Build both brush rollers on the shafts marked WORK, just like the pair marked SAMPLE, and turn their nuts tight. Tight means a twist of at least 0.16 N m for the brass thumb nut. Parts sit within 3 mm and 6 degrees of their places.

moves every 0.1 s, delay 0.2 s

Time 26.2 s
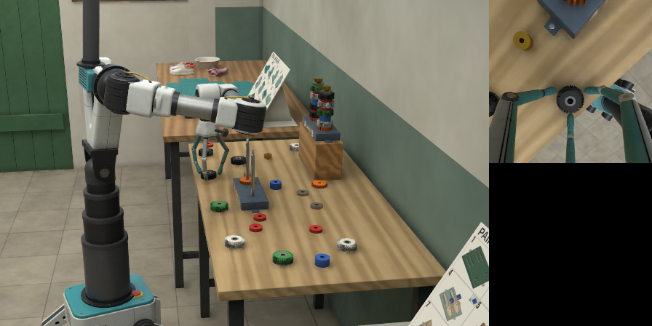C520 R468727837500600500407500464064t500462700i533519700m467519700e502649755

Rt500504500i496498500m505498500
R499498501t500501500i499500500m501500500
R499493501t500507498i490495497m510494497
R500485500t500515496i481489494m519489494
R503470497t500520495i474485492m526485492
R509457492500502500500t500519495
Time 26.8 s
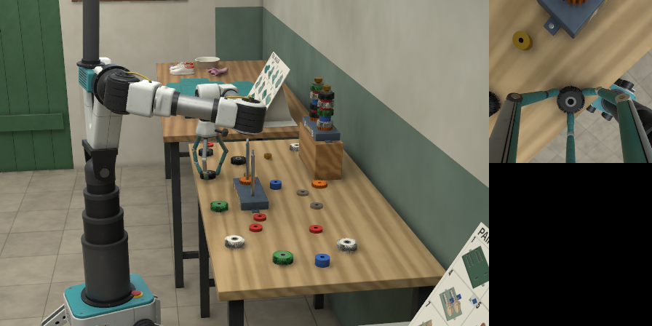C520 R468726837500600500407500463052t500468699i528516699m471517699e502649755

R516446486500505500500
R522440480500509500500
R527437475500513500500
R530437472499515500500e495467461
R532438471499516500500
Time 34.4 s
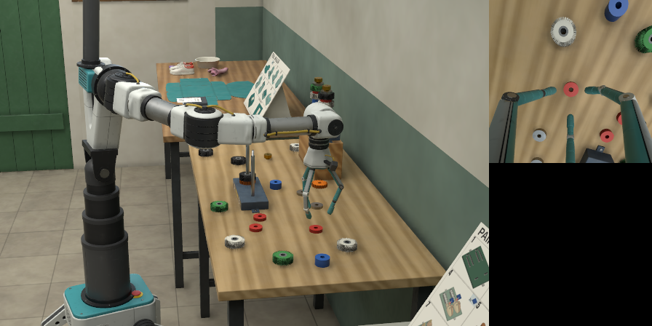C520 R554717727500600500400500505068t500460700i535520700m465520699e472638691

hold
hold
hold
R498505501t500503500i498498500m502499500
R498512501t500505500i496497500m504498500
R498521501t500505500i496497500m504498500
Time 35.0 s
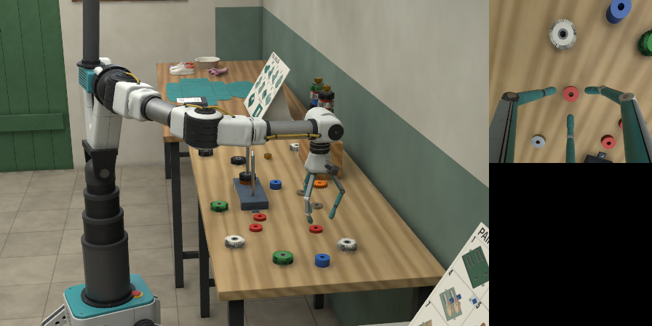C520 R555719726500600500400500505067t500460700i535520700m465520699e472638691

R498525501t500505500i495498500m504498500
R498522501t500504500i496498500m504497500
R498517501t500506499i493496499m507496499
Rt500501500i499499500m502499500
hold
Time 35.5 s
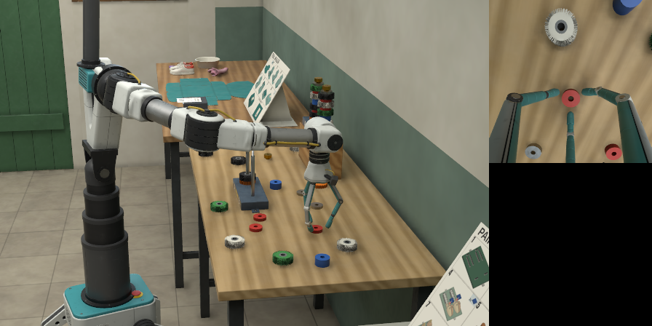C520 R555727726500600500400500505050t500469699i527516699m472516699e472641692

R498500500
hold
hold
hold
Rt500503500i497499500m502499500e503498502
R499499501t500506500i495498500m507496500
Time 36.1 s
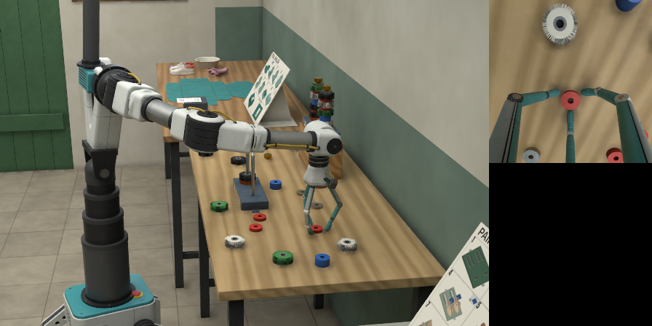C520 R554729726500600500400500505050t500469700i527516700m473516700e472641692

Ri495498500m504498500
R499500501t500506500i496497500m504498500
Rt500505500i496497500m504498500
R498498500t500502500i498499500m502499500
R499493500t500508497i489494497m510494497
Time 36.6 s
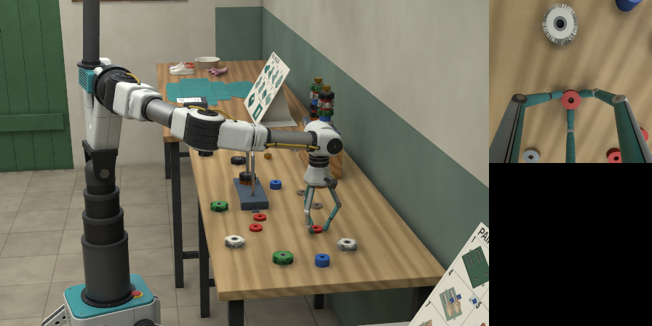C520 R555729726500600500400500505037t500477700i522513700m478513700e473640692

R498487501t500515495i480488493m519489493
R495476506t500518494i476485491m524486491
R490467513i476485490
R484460524i475485490
R477456534
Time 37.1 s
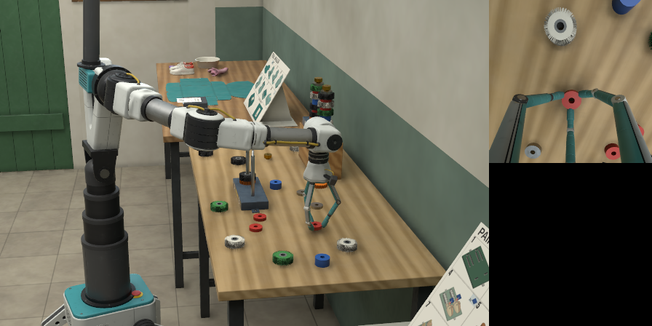C520 R553722728501600500400501505033t500479699i521512699m480511699e472639691

R471456543m523488492
R467456549
R465459552500500501500
R464460554
R463462554
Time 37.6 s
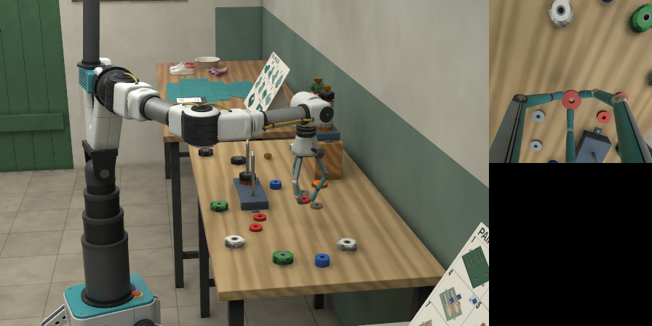C520 R544707743501600500400501505033t500479699i521512699m480511699e471636690

R463462555e511492510
R463463555
R463463555m524489492
R463464555
R462465555
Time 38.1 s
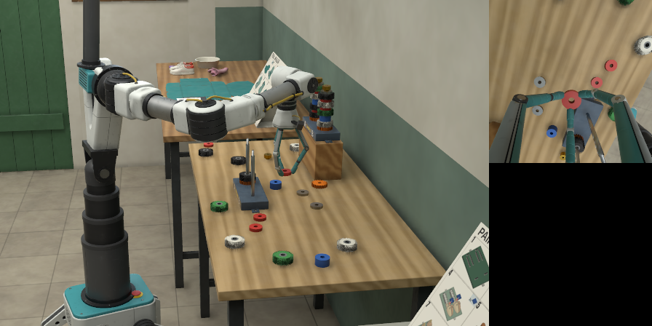C520 R530693764501600500400501505033t500479699i521512699m480511699e476633695

R462468556
R461471558
R460476559e524490533
R460480559
R463486555
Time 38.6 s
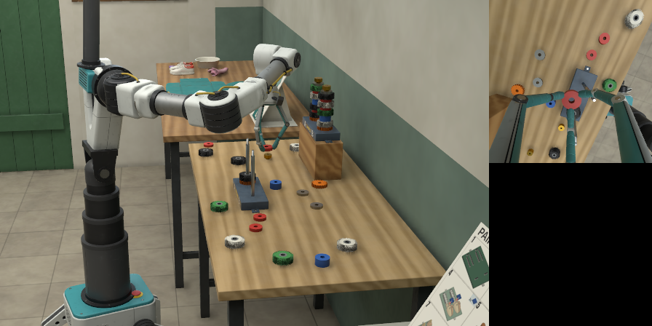C520 R515681787500600500400500505033t500479699i521512699m480512699e485630706

R467491549
R474496537
R481499526
R488499514
hold
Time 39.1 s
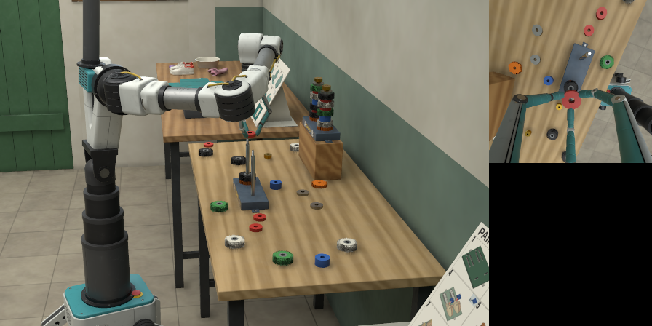C520 R504678804500600500400500505033t500479699i521512699m480512699e493627720

R497499503
hold
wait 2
R500504501
R501510501
R501516501
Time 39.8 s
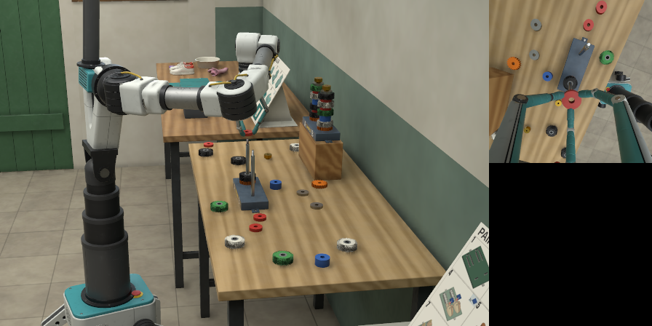C520 R503678806500600500400500505033t500479699i521512699m480512699e494627721

R500521501
R499524501
R499529501
R499539501t500516495m524490491
R499548501e497517493
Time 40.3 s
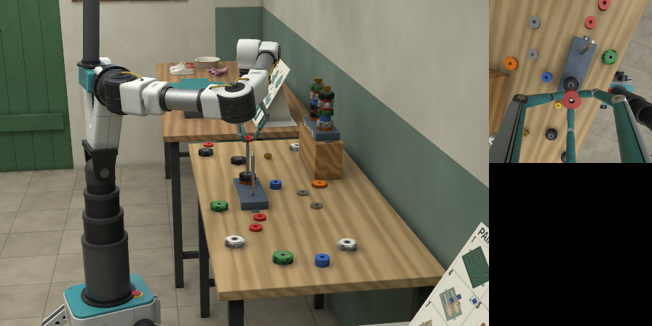C520 R503685806500600500400500505033t500479699i521512699m480512699e494631720

R498553500e496518492
R498551500
R498543500
R498536500
R499525500
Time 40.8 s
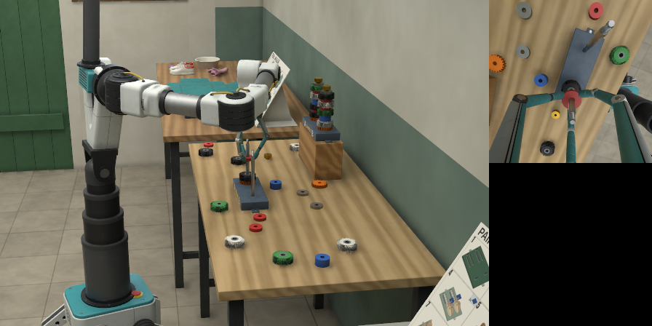C520 R503704806500600500400500505033t500479698i521512699m481512699e493637719

R499516500
R499509500
Ri474487490m523488492
hold
hold
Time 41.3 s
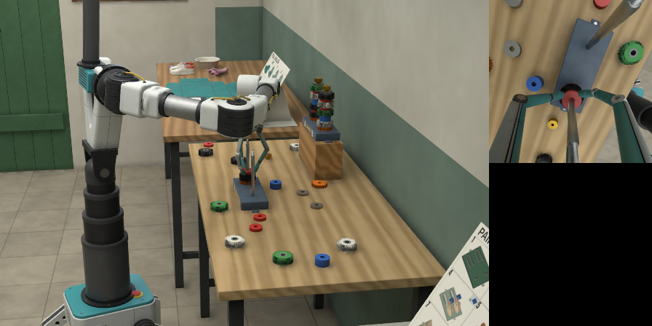C520 R503713806500600500400500505033t500479698i521512699m481512699e493640719

hold
R498498501t501511497i481489493m518491494
R498497501t500504499i493496498m506497498
Rt500499500i501500500m499500500
R499495501t500499500i501501500m499501500
R499490500t500499500i501501500m499501500
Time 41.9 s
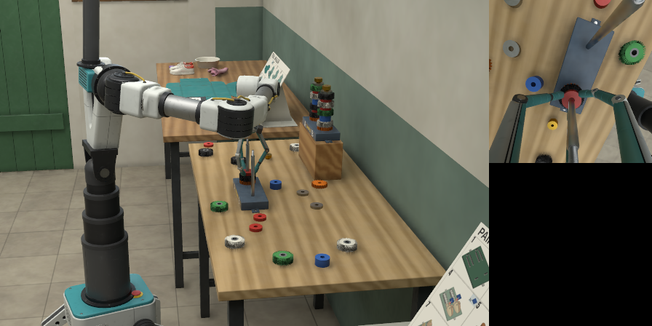C520 R503713806500600500400500505035t500478699i522513699m479513699e493640719

R499482500t500498500i501501500m499501500
R499467500t500493500i504502500m495503500
R498451501t500488500i509505500m490505500
R499438501t500484500i513507500m487507500
R498433501t500483501i515508500m485508501e502475504
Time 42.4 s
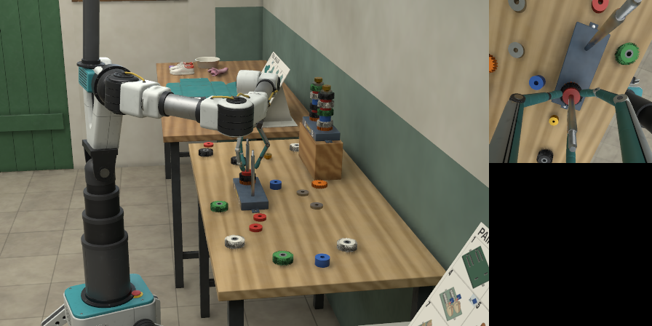C520 R504705806500600500400500505050t500469699i528516700m473516699e493637719

R498440504t500487501e503476507
R497453509m494503500e505481512
R495471522e509487521
R494488536500499500500
R492505551500498500500
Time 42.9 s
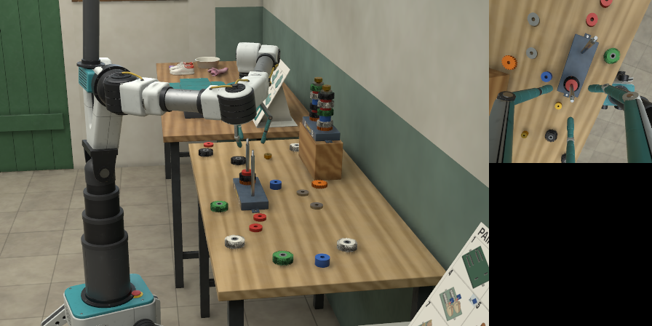C520 R503684809500600500400500505085t500451700i542524699m458524700e495629722

R491517562500497500500
R489526568500496500500
R489531570500496500500
R489534570500496499500
R489535569
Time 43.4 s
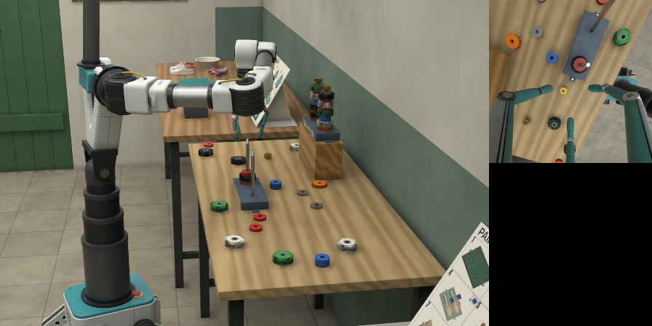C520 R500690831499600500400499502085t500451700i542524699m458524700e502631744

R489535569501497499500
R489535568501497499500
R489537567501496500500
R489538565
R490537556501497499500
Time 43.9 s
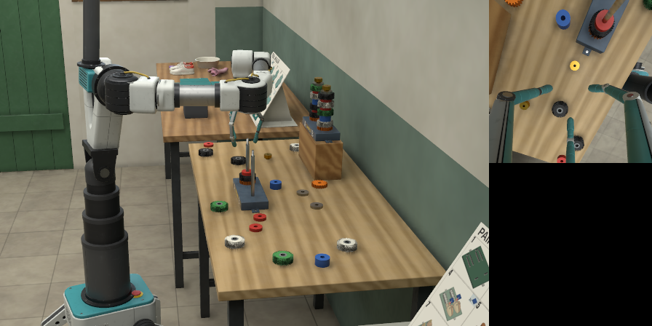C520 R497704858500600499400500497085t500451700i542524699m458524700e503637770

R492534545
R494527530501499499500
R496520518
R498512509
hold
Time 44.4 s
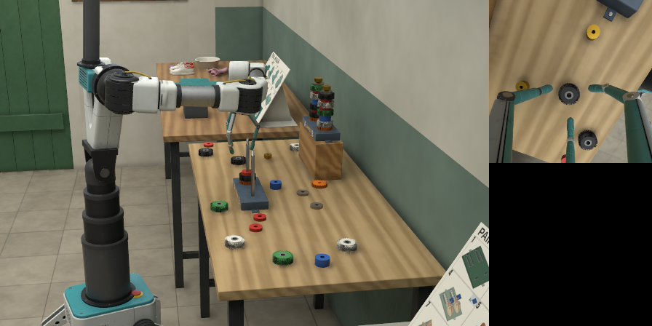C520 R494717875500600499400500495085t500451700i542524699m458524700e500643787

hold
hold
hold
R499505500t500503500i497499500m502499500
R499511499t500505500i496498500m504498500
R499518499t500505500i496498500m504498500
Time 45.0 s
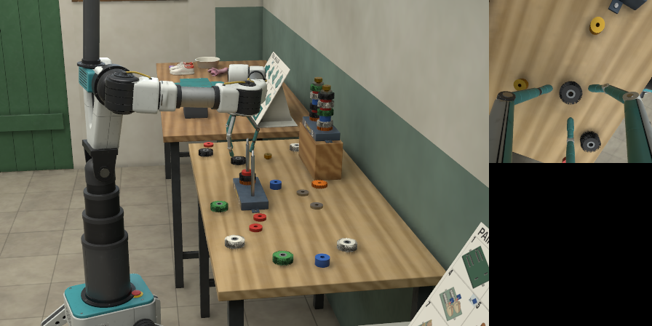C520 R494719876500600500400500495084t500452700i542524699m458524700e500644787

R500521499t500505500i496497500m504498500
R500519499t500501500i499499500m501499500
R499515499t500506499i492495499m508495499
Rt500502500i498499500m502499500
R499504500t500506499i493496499m507496499
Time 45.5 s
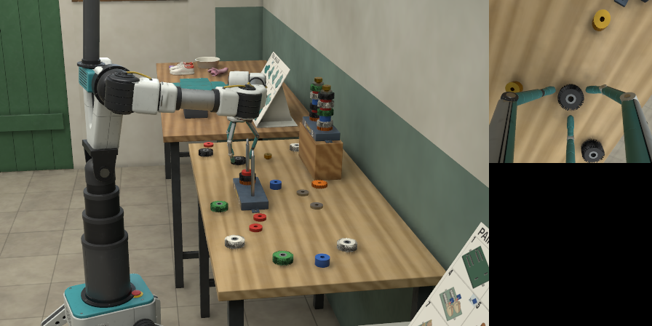C520 R495726875500600500400500495070t500459700i536520699m464521699e499648787

Rt500499500i502501500m498501500
Rt500498500
Rm497502501
hold
Rt500503500i498499500m502499500
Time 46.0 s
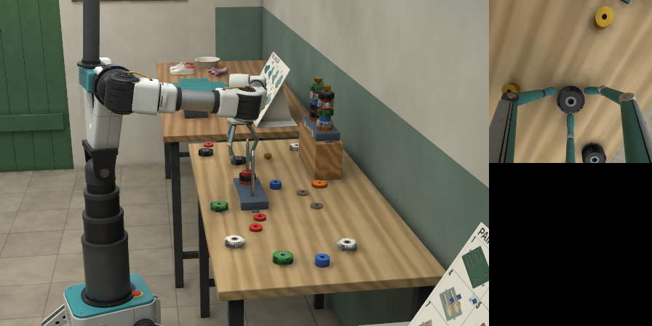C520 R495727875500600500400500495068t500460699i535520699m465520699e499649787

Rt500508500i493496500m507496500
Rt500502500i497499500m503498500
Rt500508499i489494499m511493498
R499500501t500504500i497499500m503498500
Rt500499500i501500500m500501500
R499499500t500506499i492495498m509495498
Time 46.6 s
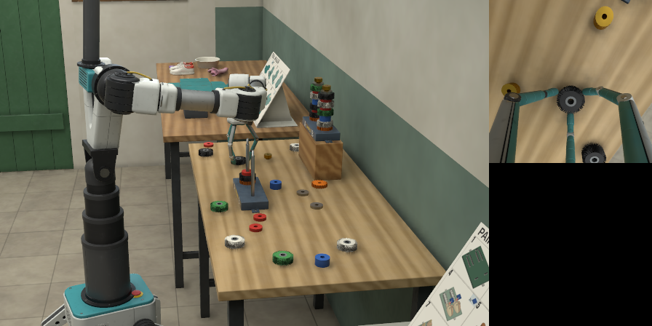C520 R495727875500600500400500495053t500467699i528516699m471516699e499649787

R498493500t500514497i481489495m519489495
R499484499t500520495i475486493m525486493
R499468493e504482492
R501454485
R502443474500501500500i476485493
R503438465500502500500t500517496
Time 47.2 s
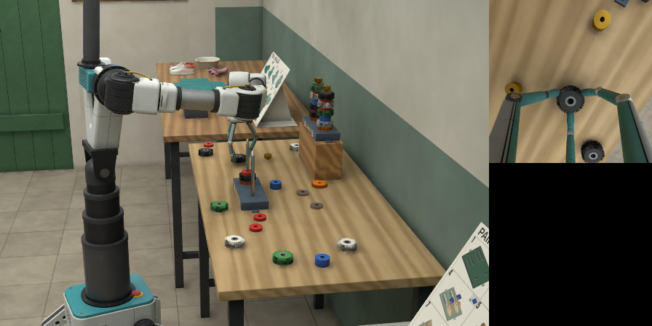C520 R495720874500600500400500495050t500469698i527516699m473516699e500644785

R504437458500503500500
R504438454499503500500
R504442451499503500500
R504448449499503501500
R505454447499503501500
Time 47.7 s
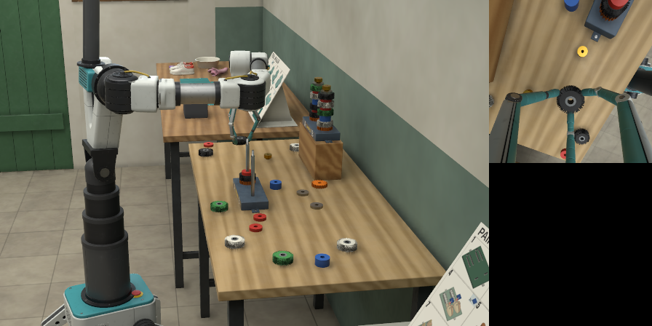C520 R497699860501600501400501498050t500469699i527516699m473516699e503633769

R505459444499503501500
R506465440499503500500
R506471437499503500500
R506477434499503500500
R507482433499503500500
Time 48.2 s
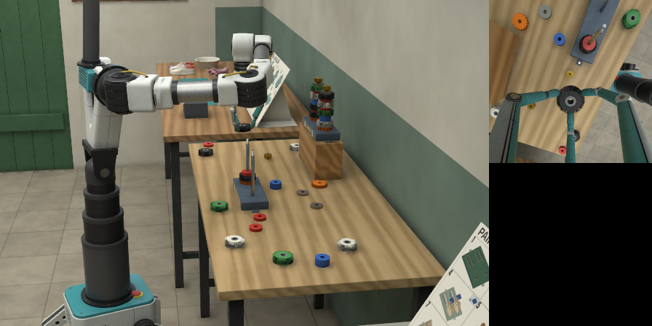C520 R499682838500600501400500502050t500469699i527516699m473516699e502627748

R506488434
R506493440499502500500
R504496453e482500452
R502498467e486499466
R500498482e491499479
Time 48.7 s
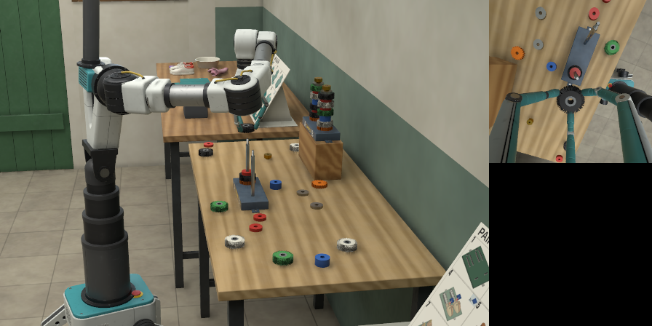C520 R502677813501600500400500505050t500469699i527516699m473516699e496627725

R499499492e496502490
hold
R499499500
hold
Ri475486492m524486492
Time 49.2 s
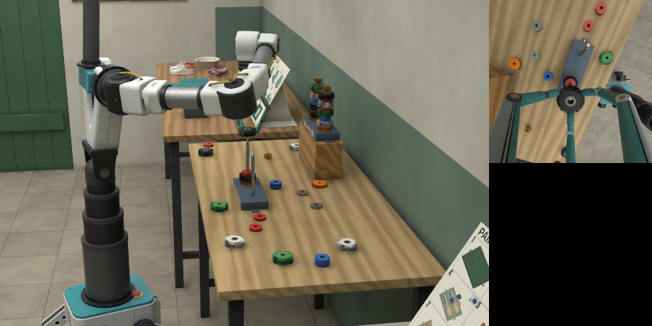C520 R503677806500600500400500505050t500469699i527516699m473516699e494626721

hold
R499504501
R499509502
R499516501
R498520501
R498524501
R498527501
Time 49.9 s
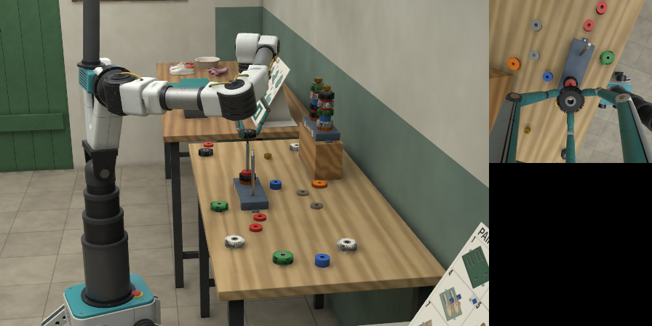C520 R503680806500600500400500505050t500469699i527516699m473516699e494628721

R499536501
R498544500
R499548500501500500500
R498546500
R498540500
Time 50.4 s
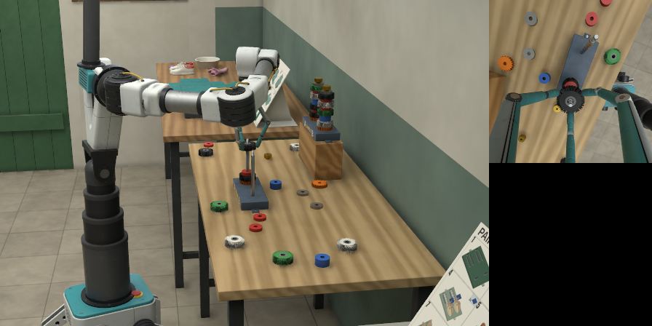C520 R503694806500600499400500505050t500469699i527516699m473516699e493634719

R498533500
R499523501e498506498
R499515501
hold
hold
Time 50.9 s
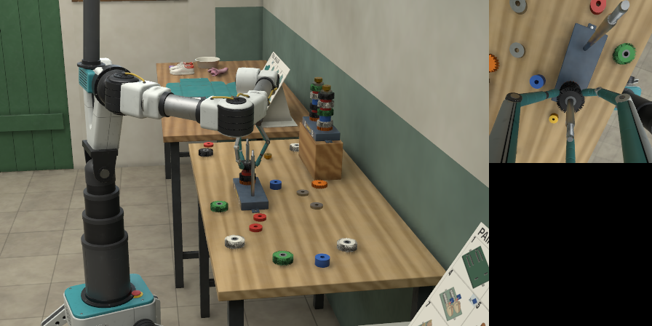C520 R503708806500600500400500505050t500469699i527516699m473516699e493639718

hold
hold
hold
Rt500509498i488493497m513493497
Rt500499500i500500501m500500501
R498497500i501500500m499500500
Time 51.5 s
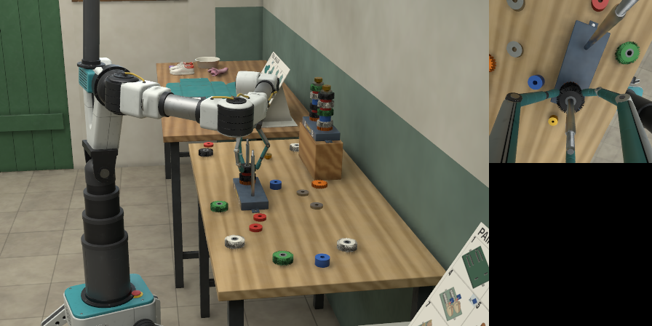C520 R503709806500600500400500505051t500468699i527516699m473516699e493639718

R498496500t500499500i501501500m499501500
R499491500t500498500i501501499m499501499
R499483501t500498500i502501500m498501500
R499467501t500493500i505503500m495503500
R498452501t500495500i505502500m495503500
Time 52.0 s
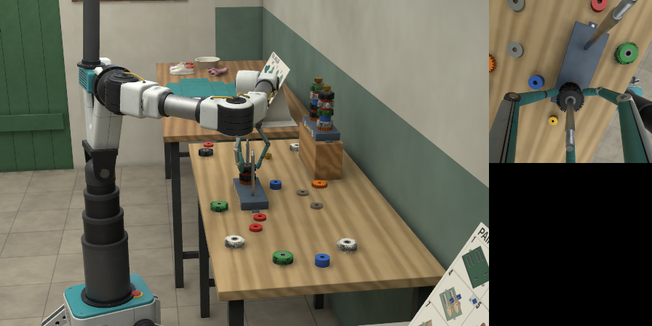C520 R503707806500600500400500505057t500465699i530518699m470518699e493638718

R498441501t500497501m496502500
R499439501t500499501
R503451502
R509468503499499500500
R519494505499498500500
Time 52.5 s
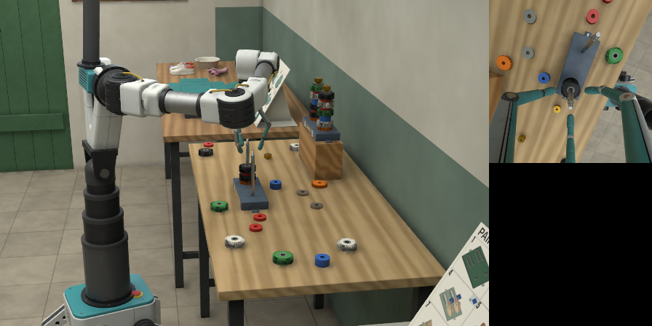C520 R503688806500600501400500506068t500459700i535520699m465520699e493631720

R528516508499497500500
R535537509500496500500
R539551510500495500500e504518509
R540558510500494499500e504520510
R538560510500494499500e504521512
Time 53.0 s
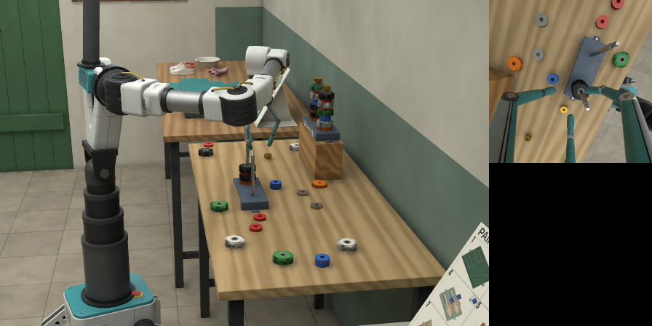C520 R514693809499600500400499501068t500459700i535520699m465520699e495634724

R532556508
R525549507
R516537504
R508525503501499499500
R503514501
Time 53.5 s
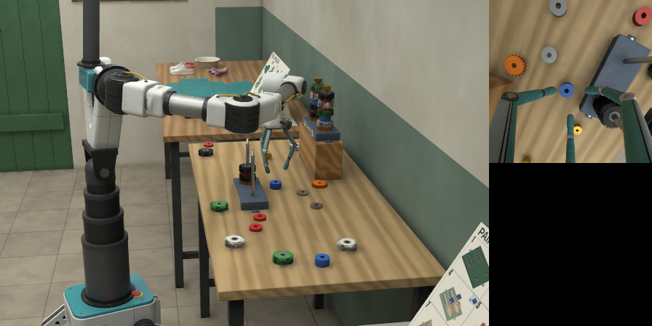C520 R526715812499600500400499496068t500459700i535520699m465520699e497641729

hold
hold
hold
hold
R499504501t500503500i498499500m502499500
R499510501t500505500i496498500m504498500
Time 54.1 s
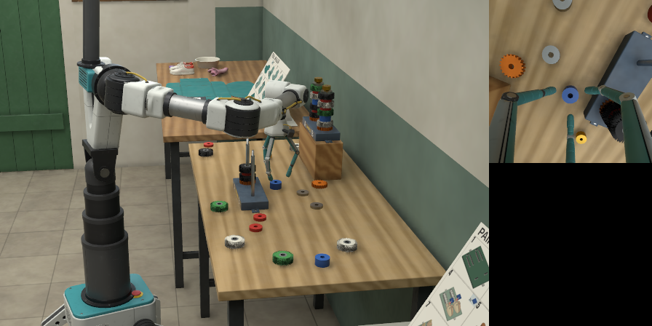C520 R528719812500600500400500495068t500459700i535520699m465520699e497643729

R499517501t500505500
R499520501t500505500i496498500m504498500
R499518501t500504500i496498500m504497500
R499514501
Rt500509498i489494498m511493498
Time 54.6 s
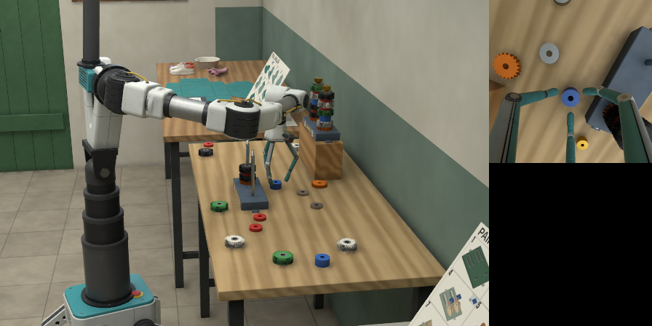C520 R528725812500600500400500495055t500467700i529517699m470517699e497645729

Rt500503500i498499500m503499500
Rt500498501i502501501m498501501
Rt500495501m495503501
R499499500
hold
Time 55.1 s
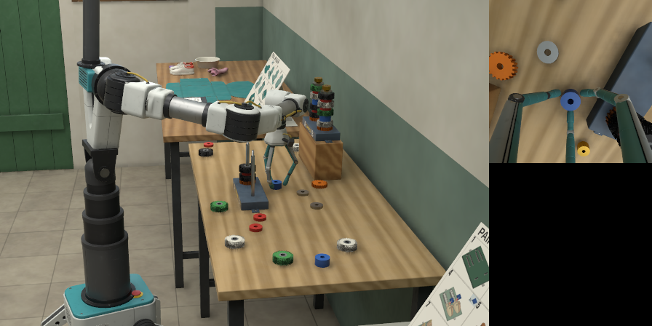C520 R528727813500600500400500495049t500469700i527516699m473515700e497646729

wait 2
Rt500506500i496497500m505497500
R499500501t500511500m509495500
Rt500505500i496497500m505498500
Rt500504500i495498500m504498500
Rt500501500i495498500m500499500
R498498500t500505498i495497498m506496498
